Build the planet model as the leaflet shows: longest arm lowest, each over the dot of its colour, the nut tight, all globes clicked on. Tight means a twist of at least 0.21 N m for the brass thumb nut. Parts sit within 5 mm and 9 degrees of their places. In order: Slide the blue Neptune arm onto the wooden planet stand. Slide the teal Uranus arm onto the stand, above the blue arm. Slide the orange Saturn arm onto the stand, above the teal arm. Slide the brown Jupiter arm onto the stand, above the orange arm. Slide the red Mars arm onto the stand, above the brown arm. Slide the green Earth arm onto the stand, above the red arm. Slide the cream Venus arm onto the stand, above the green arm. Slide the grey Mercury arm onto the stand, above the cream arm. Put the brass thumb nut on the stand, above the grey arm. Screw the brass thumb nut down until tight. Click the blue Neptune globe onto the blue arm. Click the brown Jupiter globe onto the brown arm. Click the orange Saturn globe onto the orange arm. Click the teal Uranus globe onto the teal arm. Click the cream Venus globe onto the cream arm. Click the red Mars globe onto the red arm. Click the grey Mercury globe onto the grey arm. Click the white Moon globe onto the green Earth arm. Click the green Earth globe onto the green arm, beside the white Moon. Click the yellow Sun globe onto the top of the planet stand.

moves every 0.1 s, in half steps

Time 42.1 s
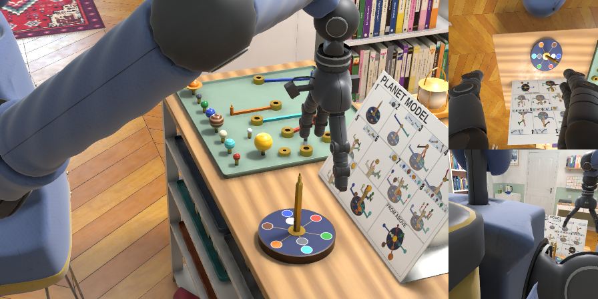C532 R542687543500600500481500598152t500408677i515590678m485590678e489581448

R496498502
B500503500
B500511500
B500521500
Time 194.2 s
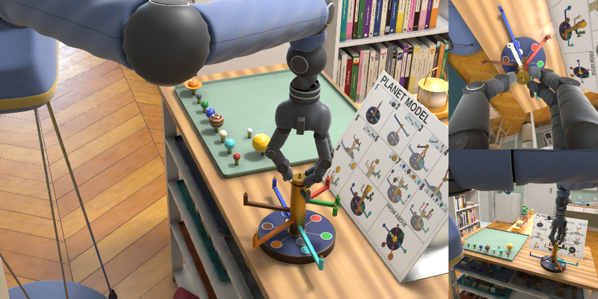C532 R535718573500600500597500477022t500475677i515519677m485519678e475605488

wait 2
Rt500508498i500496499m500494498
Rt500503499i500498500m500498499
Rt500499500i500501500m500501500
Rt500498500i500502500m500502500
Rt500497500i500503500m500503500
Ri500503500
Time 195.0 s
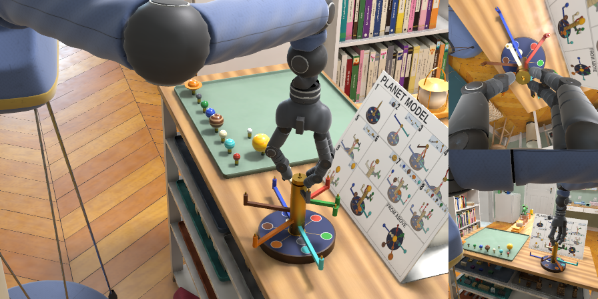C532 R535718573500600500597500475027t500472677i515521678m485521678e475605489

Rm500502500
Rt500501500i500502500m500504500
R496496502500498500500i500502501
R496494502500486500500e497486499
R497490504499470498500t500501500i500502501e499470503
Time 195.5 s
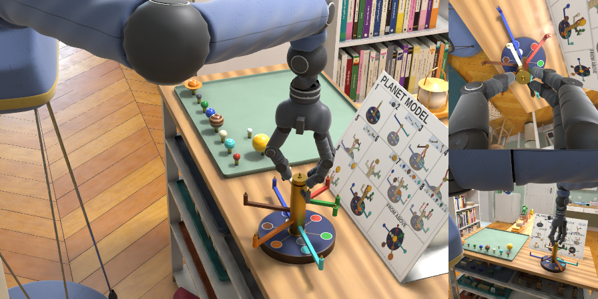C532 R535718573499600500598501479030t500472677i515524678m485525679e475604489

R497490504500444500500i500501500e503476505
R496494502500420500500e502492504
R498498501500408500500
R498498501500406500500e497494499
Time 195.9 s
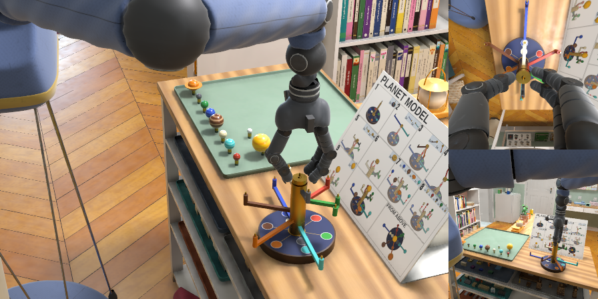C532 R535717573500600500595500532030t500473677i515525678m485526679e475600489

R498496501500406500500
R497496504500404500500
R497496504500404500500e502492504
R498496501498406501500
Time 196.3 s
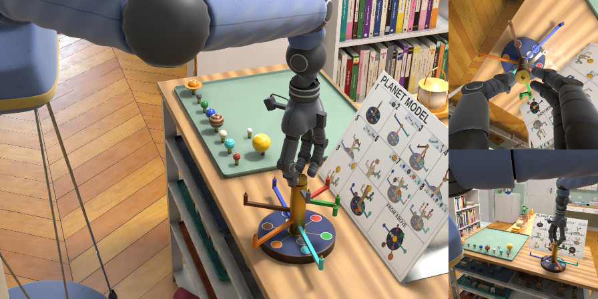C532 R535718573500600500550500587030t500473677i515525678m485526679e475598490

R498496501500406500500
R498498501500406500500e501496502
R498498501500406500500
R497496504500406500500e502490504
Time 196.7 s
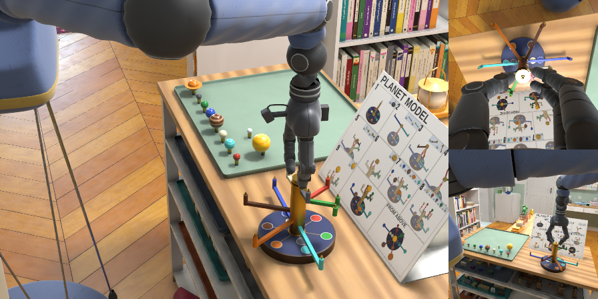C532 R535717573500600500481500598030t500473677i515525678m485526679e476596490

R496498502500406500500
R498496501500406500500
R498496501500408500500
R496496502500410500500
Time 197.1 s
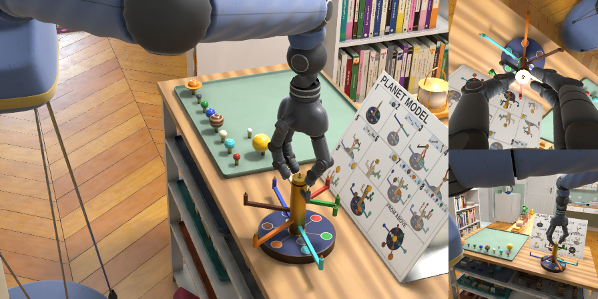C532 R535718573500600500422500563030t500473677i515525678m485526679e476595491

R496496502500406500500
R496496502500406500500
R499496503500406500500e502492504
R499498503500404500500
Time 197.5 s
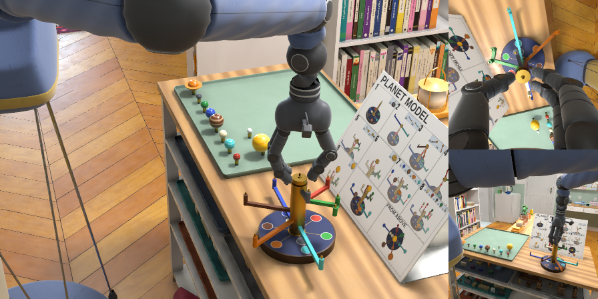C532 R535717573500600500400500497030t500473677i515525678m485526679e476594491

R496498502500404500500
R496496502499406498500e498488501
R498496501499406498500
R499496503500406500500
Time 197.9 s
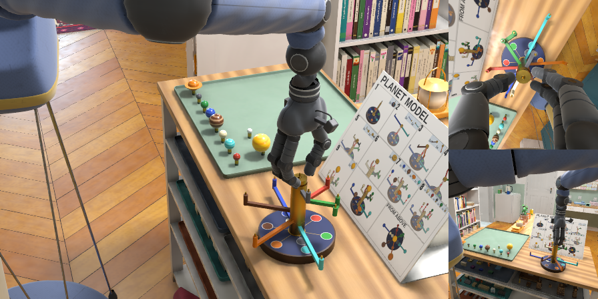C532 R535717573500600500427500432030t500473677i515525678m485526679e476591492

R496496502501406502500e502496504
R498496501500406500500
R498496501500406500500e503490505
R496498502500406500500
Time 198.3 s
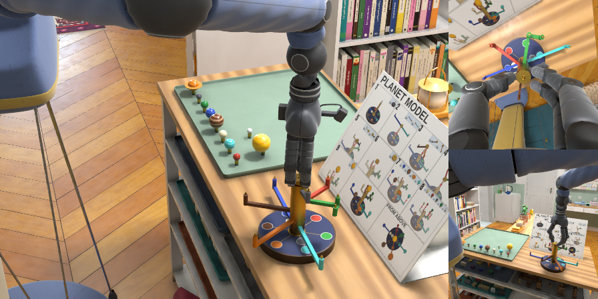C532 R535717573500600500489500401030t500473677i515525678m485526679e476589493

R496498502500412500500
R498500501500436500500
R498502501500462500500
R496502502500482500500
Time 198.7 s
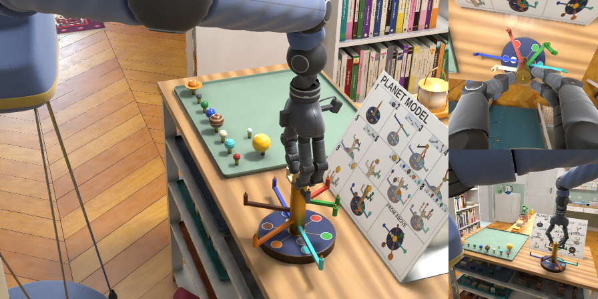C532 R535718573500600500538500407030t500473677i515525678m485526679e476588493

hold
hold
Rt500502500i500498500m500497500
R499496503t500506500i500494500m500494500
hold
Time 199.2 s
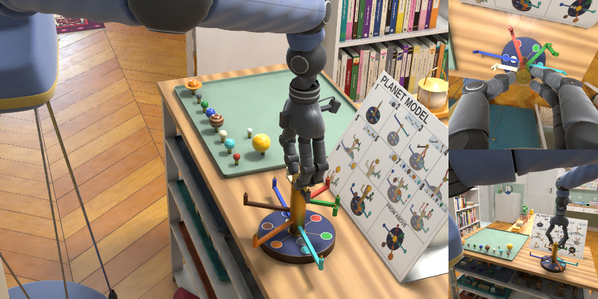C532 R535718573500600500540500408027t500474677i515523678m485523679e477588493

Rt500500499i500494500m500494500
Rt500499499i500494499m500499499
Rt500507498i500497499m500495498
Rt500513496i500494497m500493497
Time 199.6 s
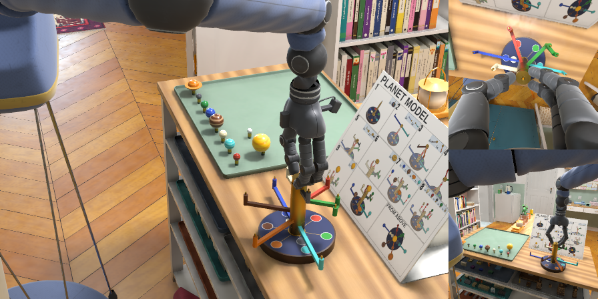C532 R535718573500600500540500408023t500474677i515519679m485521678e477588493

Rt500517495i500492497m500490497
Rt500514495
R498496501499528498500
R498498501499568498500t500513496
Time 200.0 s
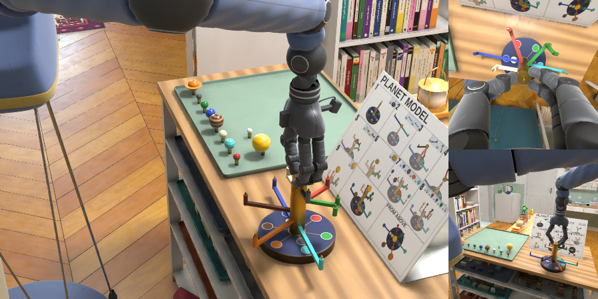C532 R535718573500600500532500405020t500477676i515519678m485520678e477589493

R498498501500592500500i500492497
R498498501500596500500t500514495i500491496m500488496
R498498501500596500500e497514495
R496498502499598498500
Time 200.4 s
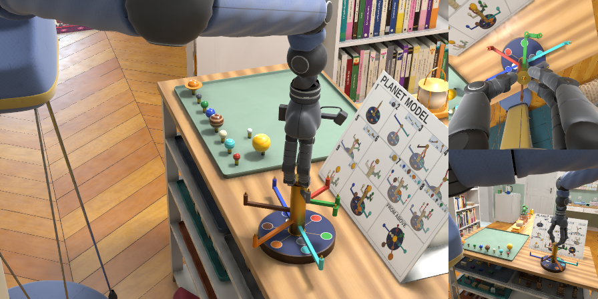C532 R535718573500600500464500407020t500477677i515518678m485520678e476592492

R496496502499598498500
R496498502500596500500e502512499
R496498502500596500500
R497498504500596500500
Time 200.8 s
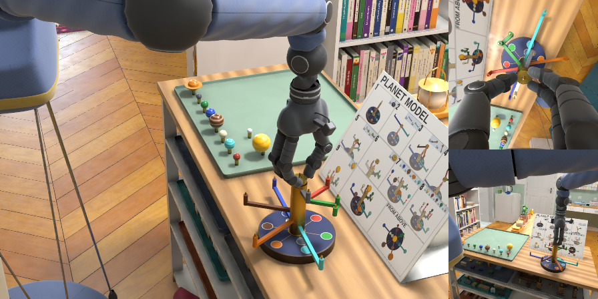C532 R535718573500600500415500447019t500477676i515518677m485519678e476594491

R496498502500598500500e498512496
R496498502500598500500
R497498504500598500500
R497498504500596500500e502512499
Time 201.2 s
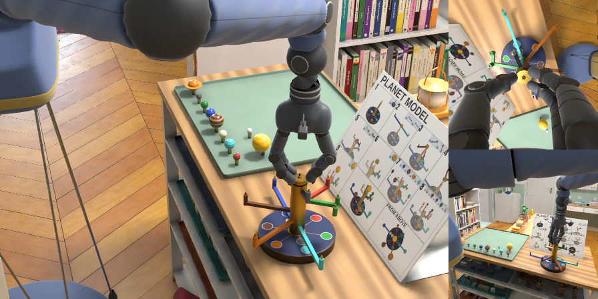C532 R535718573500600501404500527018t500477676i515518677m485518678e475597490

R496498502500596500500
R497498504500596500500
R497498504500592500500e499508498
R497498504500560500500
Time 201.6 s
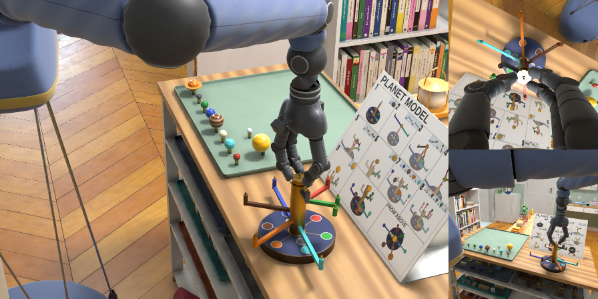C532 R535718573500600500445500583018t500477676i515518677m485518678e475598490

R497498504500522500500
Rt500514495i500493498m500492497
hold
Rt500511496i500494498m500494497
Rt500504498i500498499m500498499
Rt500499500i500501500m500501500
Rt500498500i500502500m500502500
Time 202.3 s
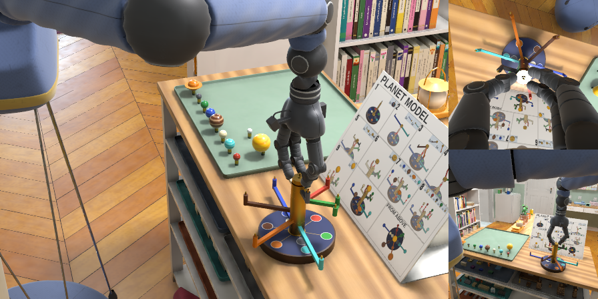C532 R535718573500600500454500589020t500476676i515518677m485518677e475598490

Rt500497500i500503500m500503500
Rt500497500i500504500m500504500
hold
hold
Ri500502500m500503500
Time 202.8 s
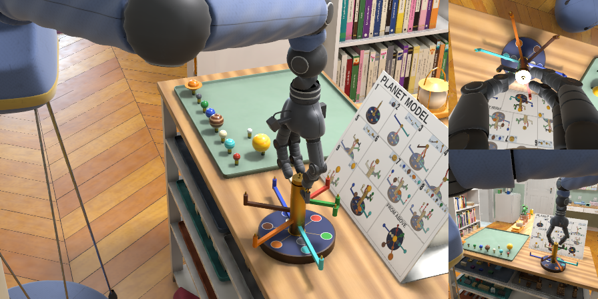C532 R535719573500600500453500588027t500473676i515522677m485522677e475599490

R498492501500488500500i500502501
R496490502500470500500i500502501m500503501
R497492504500442500500i500502501
R497494504499418498500
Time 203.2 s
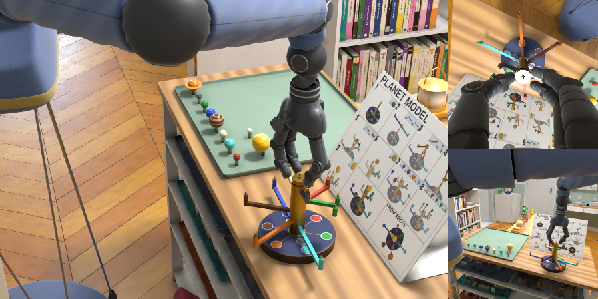C532 R535718573500600501434499575030t500473676i515524678m485525678e475598490

R498496501499408498500e503494505
R498496501500404500500i500501500
R498496501500404500500e503492505
R496498502500404500500
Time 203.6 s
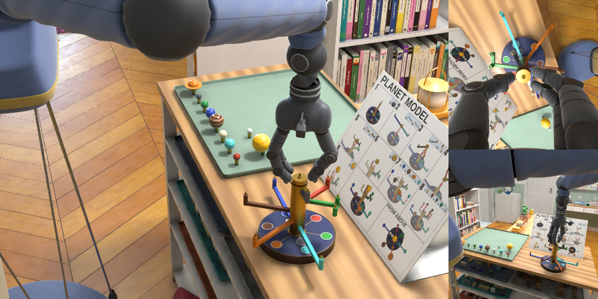C532 R535717573500600500401500513030t500473676i515525678m485526678e475596490

R496496502500404500500e503494505
R498496501500404500500
R499498503498410501500e505492506
R496506502497432504500
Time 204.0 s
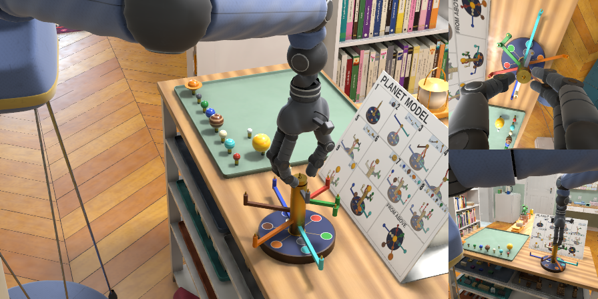C532 R535718573500600500416500446030t500473676i515525678m485526678e476594491

R497510504495458507500
R499506503495482504500
hold
R496496502500500500500
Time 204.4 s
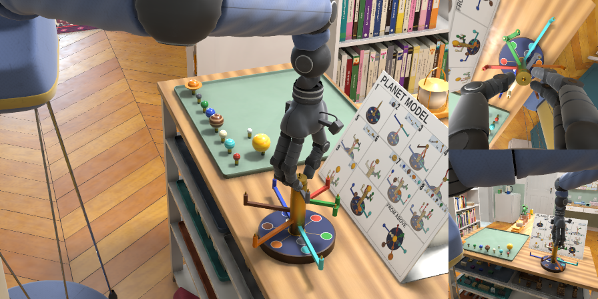C532 R535719573497600497428496431031t500473676i515525678m485526678e479593494

hold
Rt500505500i500495500m500494500
hold
R498496501t500499500i500495500m500494500
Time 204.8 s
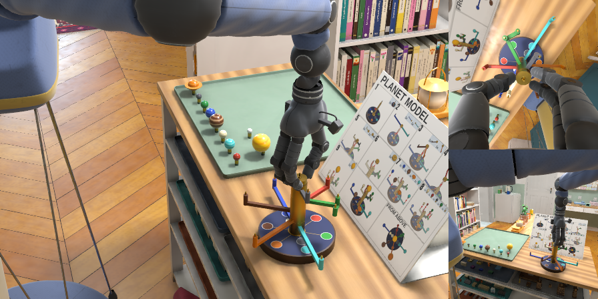C532 R535719573497600497428496431025t500475677i515522678m485522678e479593495

Rt500501500i500499500m500499500
Rt500510497i500495498m500494498
Rt500519493i500489495m500489495
R498498501500504500500t500522491i500486494m500486494
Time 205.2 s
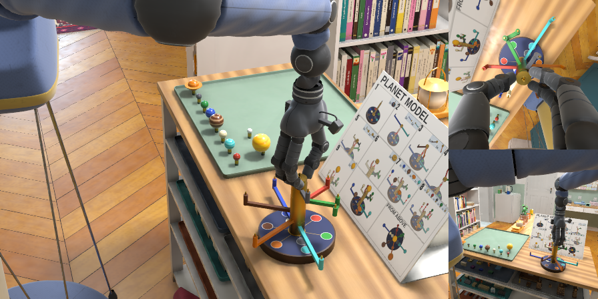C532 R535719573497600497428496431022t500476677i515520677m485520678e479593494

R498496501500524500500t500520492i500488496
R498496501499544498500i500487496m500486495e499506498
R496496500499552498500t500520492m500485495
R496496500500552500500
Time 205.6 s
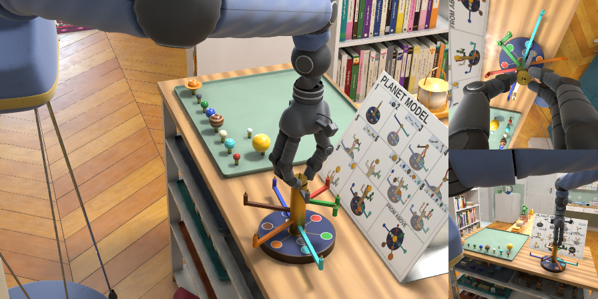C532 R535719573497600498415496448021t500477676i515519677m485520678e479594494

R497496499500552500500
R497496499500552500500e495504494
R496496500500554500500
R496496502500548500500t500518493i500491496
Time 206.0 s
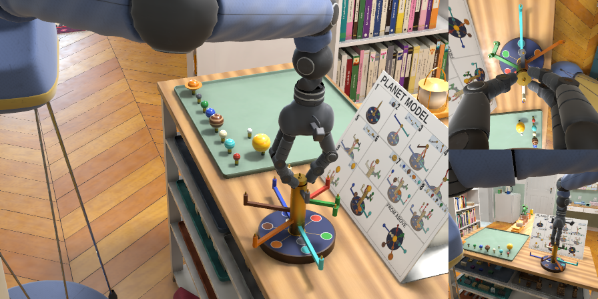C532 R535719573496600500401496489019t500477676i515517677m485520678e478595493

R497496504500528500500i500492497m500486495
Rt500516494
R495496504i500493497
Rt500515494m500487495
Rt500511496i500495498m500491497
Rt500503499i500498499m500497499
Rt500499500i500501500m500501500
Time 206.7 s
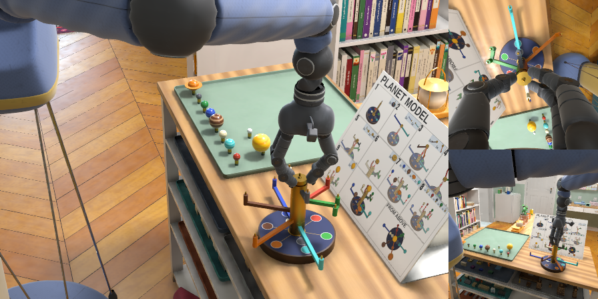C532 R535719573496600500400496502020t500476676i515518677m485520678e477596492

Rt500498500i500502500m500502500
Rt500498500i500503500m500504500
Rm500503500
Rt500499500
hold
